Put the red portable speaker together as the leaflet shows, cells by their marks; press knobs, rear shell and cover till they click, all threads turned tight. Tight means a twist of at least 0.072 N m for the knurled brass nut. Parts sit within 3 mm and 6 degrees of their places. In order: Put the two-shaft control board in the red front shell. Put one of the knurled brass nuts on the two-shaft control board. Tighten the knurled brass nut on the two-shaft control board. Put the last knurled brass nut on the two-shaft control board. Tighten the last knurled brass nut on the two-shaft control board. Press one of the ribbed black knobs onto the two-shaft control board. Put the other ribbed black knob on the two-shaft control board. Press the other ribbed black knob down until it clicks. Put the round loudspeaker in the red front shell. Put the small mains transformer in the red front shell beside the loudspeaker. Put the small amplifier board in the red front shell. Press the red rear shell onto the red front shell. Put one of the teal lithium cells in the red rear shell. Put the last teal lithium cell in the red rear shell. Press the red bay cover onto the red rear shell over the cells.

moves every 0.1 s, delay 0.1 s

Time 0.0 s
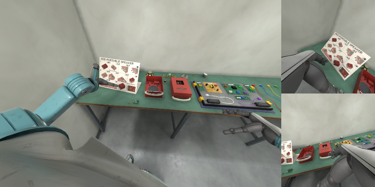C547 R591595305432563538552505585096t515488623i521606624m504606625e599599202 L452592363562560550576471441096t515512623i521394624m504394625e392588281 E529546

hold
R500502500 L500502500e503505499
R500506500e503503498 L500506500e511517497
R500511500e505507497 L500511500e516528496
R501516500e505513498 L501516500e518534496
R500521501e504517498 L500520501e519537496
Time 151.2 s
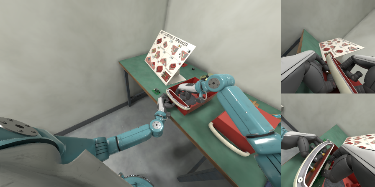C547 R557607346500600501446499584009t514532623i515566625m507545563e588573259 L548609351587499549549500413006t518469606i518440607m507455564e453612279 E529546

Lt500501500i499497500m500501504
L500501501500499499500m500501507
L500502500501498497500m500502508
L500504500502498496500i500499500m500500506
L500508500502499497500m500500504
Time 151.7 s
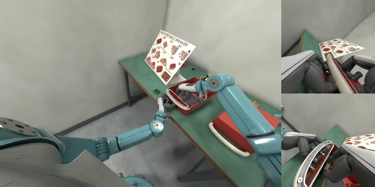C547 R557607346500600501446499584009t514532623i515566625m507545563e588573259 L548609351587497550550500413010t518471606i518436608m507456570e453612279 E529546

L503506497501499498500
L507500490
L507492489
L503488494
R499511498 L502485499
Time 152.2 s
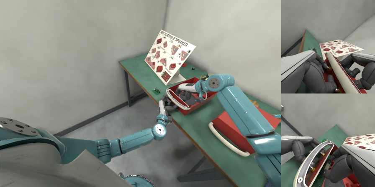C547 R557607346500600501446499584009t514532624i515566625m507545563e588573259 L549609348585494552552500414011t517470606i517431609m507456574e455612276 E529546

L501488503i501506498
L498496508i501506498
L494502514
R499512499 L493507516i500500501m499500502
L494510514i500499501
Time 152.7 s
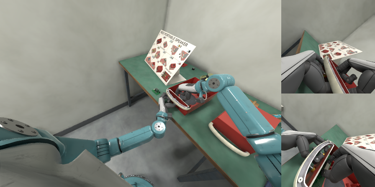C547 R557607346500600501446499584008t514532623i515566625m507545563e588574259 L548606350586494551551500414009t518471606i518437607m507457573e455612278 E529546

L495513509
L496517507t498498500i500499500
L498518504t495497499
L500516501
R499513498 L504507497t494495498
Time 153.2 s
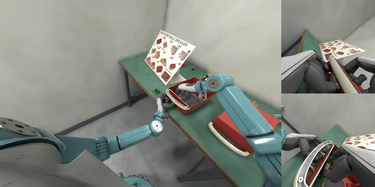C547 R557607346500600501446499584008t514532623i515566625m507545563e588573259 L546612353586494551551500414011t519473608i518436608m506457575e454612279 E529546

L507500488t498498499
R499512499 L509496486t501500500e503501496
L508492488
L505488493
L503486496
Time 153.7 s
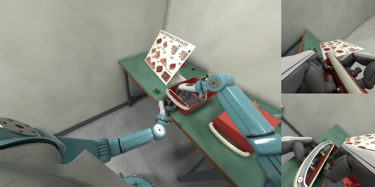C547 R557607346500600501446499584009t514532623i515566625m507545563e588573259 L549611348586494551551500414009t517470606i518434608m506457575e455612277 E529546

R499511498 L501484500t500501500i501504498
L500488503i501506497
L497496508i501506498
L494500513
L493507516i500501500m501499501
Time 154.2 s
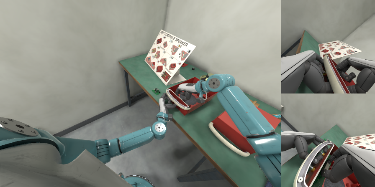C547 R557607346500600501446499584008t514532623i515566625m507545563e588574259 L548605349586494551551500414009t517471606i518435607m506457574e455612277 E529546

L494511514i499499501
R499512499 L496513509
L496517507
L498518504t496497499
L500516501t493496499
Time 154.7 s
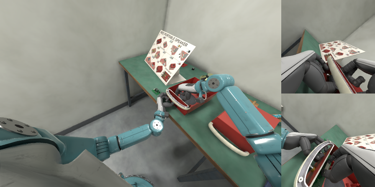C547 R557607346500600501446499584008t514533623i515566625m507545563e588574259 L547609353586493550550500414013t523474608i518436608m507456575e454612280 E529546

R500513498 L503506498t494495498
L505498494t498498499
R499512499 L504496494t501500500
L502497498t502501500
hold
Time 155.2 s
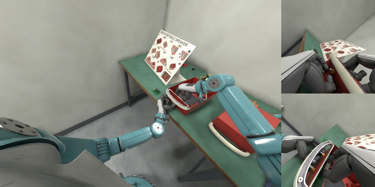C547 R557607346500600501446499584008t514532623i515566625m507545563e588573259 L547611351586494551551500414009t516470606i518436608m507456575e454612278 E529546

hold
L504498493
L508494487
L506490491
L503486497m499500500
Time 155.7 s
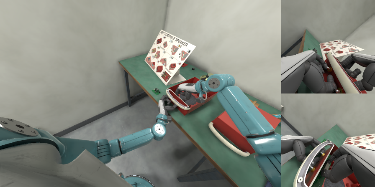C547 R557607346500600501446499584008t514532623i515566625m507545563e588573259 L549610348586494551552500414011t518470606i517433609m507456575e456612276 E529546

R499511498 L501486501i501506498
L500491505
L496499511i501505497
L494504515m500500501e494498511
R499512499 L493509515i500499500
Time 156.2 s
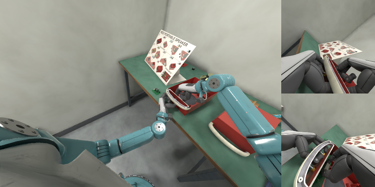C547 R557607346500600501446499584008t514533623i515566625m507545563e588574259 L548605350586494551551500414009t518470606i518437607m506456573e454612278 E529546

L494512513
L496515508
L497518506t497498499
L499517503t494497498
R500513498 L501511500t494496498
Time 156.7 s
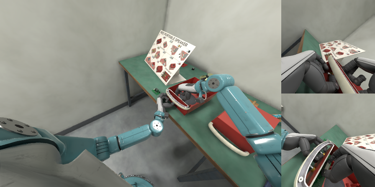C547 R557607346500600501446499584008t514533623i515566625m507545563e588574259 L546611353586493551551500414013t521473608i518435607m506456574e454612280 E529546

L506503493t496496498
R499512498 L508498487t500499500
R499512499 L509493486t501501500
L507490490
L503488495
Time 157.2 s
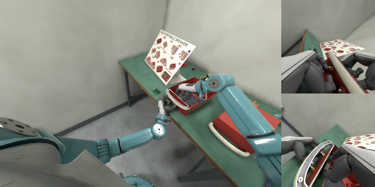C547 R557607346500600501446499584008t514532623i515566625m507545563e588573259 L549611348586494551551500414010t517470606i517434608m506456574e456612276 E529546

L502483499i501504499
R499511498 L501485502t501500501
L500490505t503502501i501507498
L496499511t502502501
L494504515t501501500i500501500
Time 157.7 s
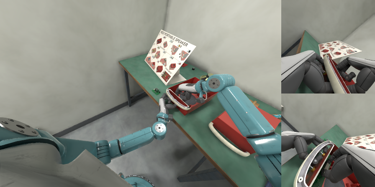C547 R557607346500600501446499584008t514533623i515566625m507545563e588574259 L549605348586494551551500414009t517470606i518436608m506457574e455612276 E529546

L493509515i500499500
R499512499 L494512513t499500500
L496515508t499499500i500499500
L498518505
L500517502t494496499
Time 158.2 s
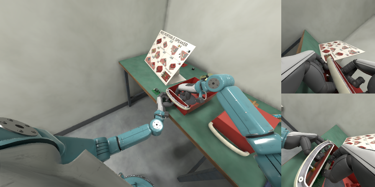C547 R557607346500600501446499584008t514533623i515567625m507545563e588574259 L546608353586493550550500414012t522473607i518436607m506456574e454612279 E529546

L501512500t493496498
R500513498 L506503493t495496498e503500500
L508498487t500500499
R499512499 L508493487t501501500
L507490490
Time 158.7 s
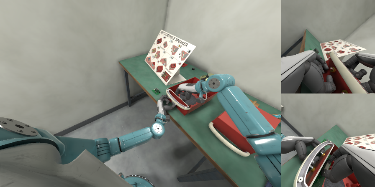C547 R557607346500600501446499584008t514533623i515566625m507545563e588574259 L548612350586494551551500414009t516470606i518436607m506456574e455612278 E529546

L504488495
R499511498 L503483499t501500500
L502484502i501506498
L500490505i501506499
L496499510t501502501i500505499
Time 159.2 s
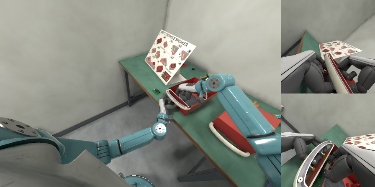C547 R557607346500600501446499584008t514533623i515566625m507545563e588574259 L549606348586494551551500414010t517470606i518434608m506456574e455612276 E529546

L494504515i500502500
R499512499 L493509515i500499500
L494512513
L496515508
L498517506t497498499
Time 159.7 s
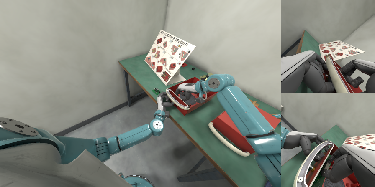C547 R557607346500600501446499584008t514533623i515566625m507545563e588574259 L546607353586493551551500414012t520473607i518436608m506456574e454612279 E529546

L500517502t494496498
R500513498 L502514499t493496498
L503505497t492495498
L505496494t498499499
R499512499 L504496496t500500501
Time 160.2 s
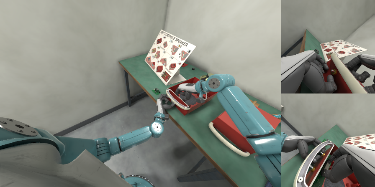C547 R557607346500600501446499584008t514533623i515566625m507545563e588574259 L547612352586494551551500414009t517470606i518435608m506456574e455612278 E529546

L501499499t502501501
hold
hold
L504497494
L507493488
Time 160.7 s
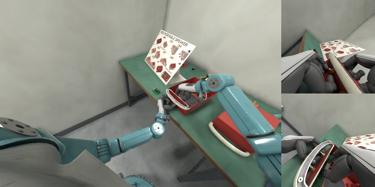C547 R557607346500600501446499584008t514533623i515566625m507545563e588574259 L548611350586494551551500414010t518470607i518435608m506456574e455612277 E529546

L506490490
L504486497
L502486502i501506498
R499511498 L501491505
L496499511i501506498e496498509
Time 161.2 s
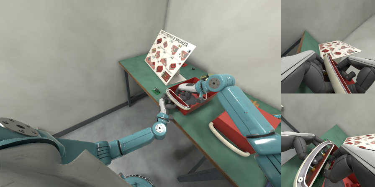C547 R557607346500600501446499584008t514533623i515566625m507545563e588574259 L549606348586494551551500414010t518470606i517433608m506457574e456612275 E529546

L493503515i500503500
L493508515i500500501
R500512499 L495512512i500498501
L497515508
L498518505t496498499
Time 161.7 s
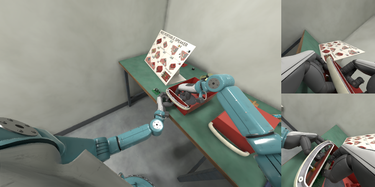C547 R557607346500600501446499584008t514533623i515567625m507545563e588574259 L546608353586493550551500414011t522473607i518436608m506456574e454612279 E529546

L500518502
R500513498 L502514500
L506502493t495497498
R499512498 L509498487t499499499
L509493487t501500500
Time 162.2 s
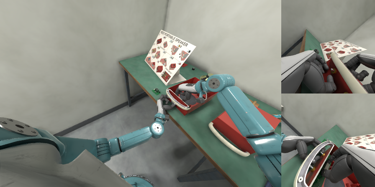C547 R557607346500600501446499584008t514533623i515566625m507545563e588574259 L548612351586494551551500414009t516470606i518435608m506456574e455612278 E529546

L506490490
L503488494
L502483499i500503498
R499511499 L501484502i501506497
R499511499 L500490505i501507498
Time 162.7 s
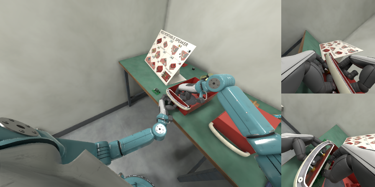C547 R557607346500600501446499584008t514533623i515566625m507545563e588574259 L549606348586494551551500414010t517469606i517432609m506456574e456612275 E529546

L496499511t501502501i501506498
L494504516i500502499
L494509515i500499500
L494511512
L496515508t499499500i500499501
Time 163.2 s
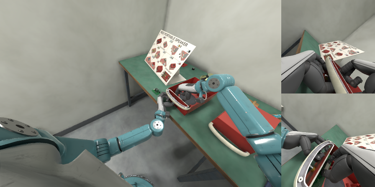C547 R557607346500600501446499584008t514533623i515567625m507545563e588574259 L546607353586493550550500414011t521473607i518436607m506457574e454612278 E529546

L498518506t496498499
R500512498 L500518502t494497498
R500513499 L502516498t490496498
L505511494t488495497e502501499
L508498489t495497499
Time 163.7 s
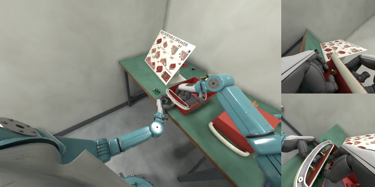C547 R557607346500600501446499584008t514533623i515566625m507545563e588574259 L547612351586494551551500414009t517470606i518435608m506456574e455612278 E529546

R500512498 L508494487t501500500
L507490489t502501501
L504487495
L503483499
R499511499 L501485502t501501500i501506498
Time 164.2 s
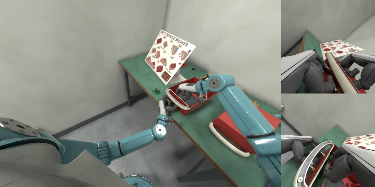C547 R557607346500600501446499584008t514533623i515566625m507545563e588574258 L549608348585494552552500414010t516469606i517431609m506456574e456612275 E529546

L500490505i501506498
L496499511t502502501i501506498
R499512498 L494504516t501501500i500502499
L494509515i500499500
L495511512
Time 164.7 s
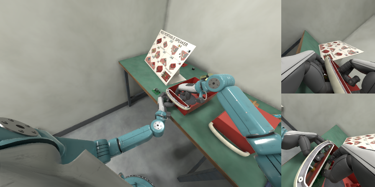C547 R557607346500600501446499584008t514533623i515566625m507545563e588574259 L547606352586494551551500414009t518471606i518437607m506457574e455612277 E529546

L496515508t499499500
R500512499 L497518506t496498500
R500513499 L500518502t494496499
L502516498
L504510496t489495498
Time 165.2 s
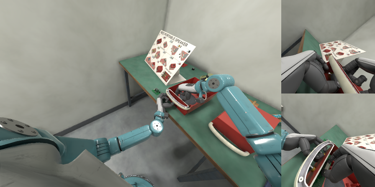C547 R557607346500600501446499584008t514533623i515566625m507545563e588574259 L546612352586494551551500414011t521472607i518435607m506456574e454612278 E529546

L505496495t494497498
L503497495t499500500
R500512499 L501499499
hold
hold
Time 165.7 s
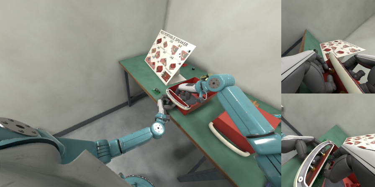C547 R557607346500600501446499584008t514533623i515566625m507545563e588574259 L548611350586494551551500414009t517470606i518435607m506456574e455612276 E529546

L504497494
L508494488
L506490490
L504486497e500499501
L502486502t501501500i501506499
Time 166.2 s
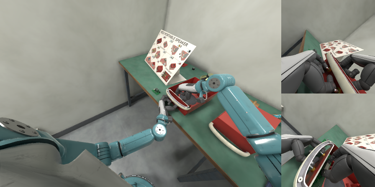C547 R557607346500600501446499584008t514533623i515566624m507545563e588574259 L549608347585494552552499415011t516469606i517431609m506456574e456612274 E529546

R499511498 L501491505i501507499
L496500511t501503501
L493504516t501501500i500501499
R500512499 L493508516i500499500
L495511512
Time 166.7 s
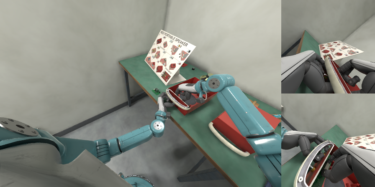C547 R557607346500600501446499584008t514533623i515566625m507545563e588574259 L547606352586494551551500414010t518471606i518437607m506457574e455612277 E529546

L496515507t499499500
L498518505
L500518502t494496499
R500513498 L502516498t492496498
L504511496t489495498
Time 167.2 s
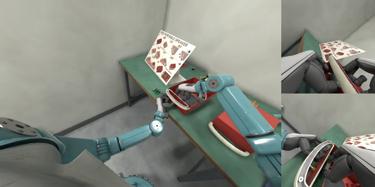C547 R557607346500600501446499584008t514533623i515567625m507545563e588574259 L547610353586492551551500414013t526474608i518436608m506456574e454612279 E529546

L505497495t492496498
L503496495t498500500
R500512499 Lt501501500
hold
hold
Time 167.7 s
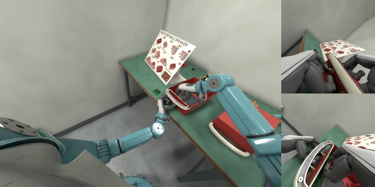C547 R557607346500600501446499584008t514533623i515566625m507545563e588574259 L547611350586494551551500414009t517470606i518436608m506456574e455612276 E529546

L501500501496501497500t501499500i500501500
L501499501491501493500
L501498500487501491500e500500499
L500498501486501490500e497499505
L500498501487501491500e496499509
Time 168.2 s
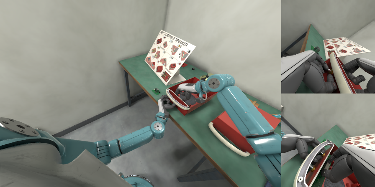C547 R557607346500600501446499584008t514533623i515566625m507545563e588574259 L548610350586491551549480415008t518470606i518436608m506456574e455612276 E529546

L501498501489501492500e496499510
L500500501493500496500
hold
hold
hold
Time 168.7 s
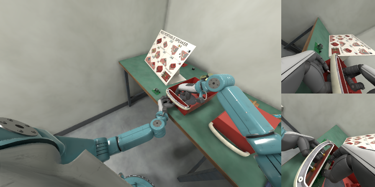C547 R557607346500600501446499584008t514533623i515566625m507545563e588574259 L548609350585491551546467418008t518469606i518436608m506456574e454612279 E529546

Lt499496500i500505500
hold
Lt500496500i501505500
Li500505500
Lt500503500i500503500
Lt501494497i501507496m500500498
Lt502485491i503514490m500500497
Lt503478487i505520485m500500497
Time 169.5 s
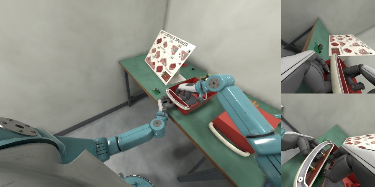C547 R557607346500600501446499584008t514533623i515566625m507545563e588574259 L547609350585491552546467418003t517467606i518442608m506457574e454612278 E529546

Lm500500497
Lt502481489i504519487m500500497
Lt502482490i504518488m500500497
Lt503480488i505520486m500500497
Lt503478485i505522483m500500497
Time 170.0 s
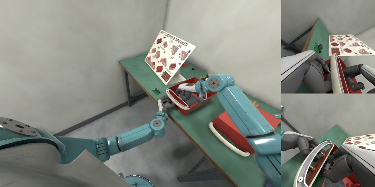C547 R557607346500600501446499584008t514533623i515566625m507545563e588574259 L547609350585491551546468418002t518466606i518442609m506456569e454612278 E529546

Lt504475483i506524481m500500497
L501500502502500501500t504475482i506525480m500500497
L501500502505500503500m500500497
L501500502509500505500m500499498
L501499502512500506500
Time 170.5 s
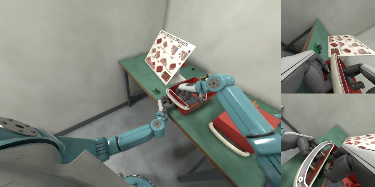C547 R557607346500600501446499584008t514533623i515566625m507545563e588574259 L547609350585491551547471417001t518465606i518442609m506456564e453612279 E529546

L502499501513501507500
L502498501513501507500
L502498501513500507500
L502497501513500507500
L502497500513501507500
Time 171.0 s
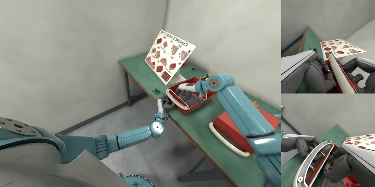C547 R557607346500600501446499584008t514533623i515566625m507545563e588574259 L547609350587490549549499413001t519465607i518442609m506455563e452611282 E529546

L502497500513501507500
L503496500513501507500e499496512
L503496499511501506500e499496511
R499511498 L503496499508501504500
hold
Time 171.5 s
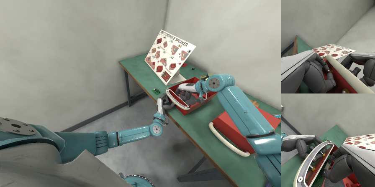C547 R557607346500600501446499584008t514533623i515566625m507545563e588574258 L547609350588491547548522415001t519465607i518442609m506455563e451610286 E529546

hold
L500500500500500500500
hold
hold
hold
L500501501t500476482i506525479m500499499
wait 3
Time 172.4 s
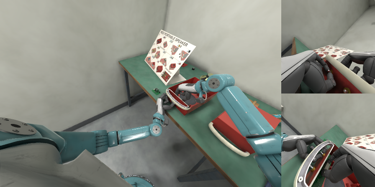C547 R557607346500600501446499584008t514533623i515566625m507545563e588574259 L547609351588491547547525416002t520465607i518442609m506454562e451609287 E529546

Lt501476484i506524481
Lt500488493i503513492
Lt500501500i500501500
Li500499500
Lt500502500i500498500
Lt500503500i500497500
Lt500504500i499496500
Lt499503500i499495499m500501505
Li500497499m500502507
Lt498501500m500502507
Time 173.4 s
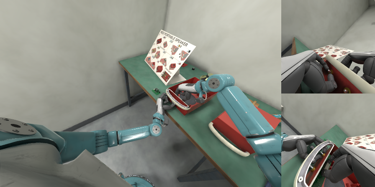C547 R557607346500600501446499584008t514533623i515566625m507545563e588574259 L547610351588491546547525415008t519469607i518437609m506455563e451609287 E529546

Lt499500500m500501507
hold
hold
Lm500500502
hold
hold
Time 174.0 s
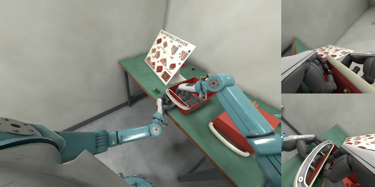C547 R557607346500600501446499584008t514533623i515566625m507545563e588574259 L547610351588491546547525415008t518470607i518436608m506457574e451609287 E529546

L502498499496500497500
L504496498491500495500
L504497498487500493500
L502500500486500492500
L502500500485500491500
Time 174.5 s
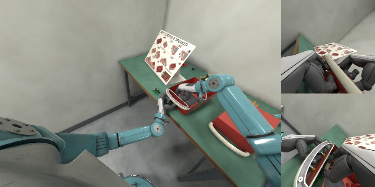C547 R557607346500600501446499584008t514533623i515566625m507545563e588574259 L548608350587490548549509413008t518470607i518436608m506457574e452610284 E529546

L502500500484500491500
R500512498 L502500500484500491500
L502500500485500492500i499501500
L502501500487500493500
L502501501489501494500t499500500e502500499
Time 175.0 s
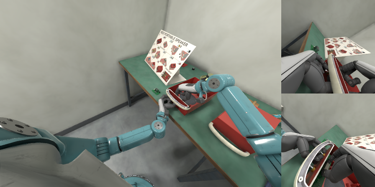C547 R557607346500600501446499584008t514533623i515567625m507545563e588574259 L548608350586490551548477415008t518470606i518436608m506457574e454612279 E529546

L502500501493501496500
hold
hold
Lt501498500
L502501500t501495500
hold
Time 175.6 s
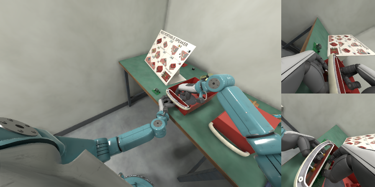C547 R557607346500600501446499584008t514533623i515567625m507545563e588574259 L548608350585490551546468417007t517469606i518436608m506457574e454612278 E529546

Lt500497500
Li500500501
Lt500499500
Lt500499498i501504498
Lt501489493i502514493m500500498
Lt503481487i505522487m500500497
L502500500500500500500t503480486i505523485m500500497
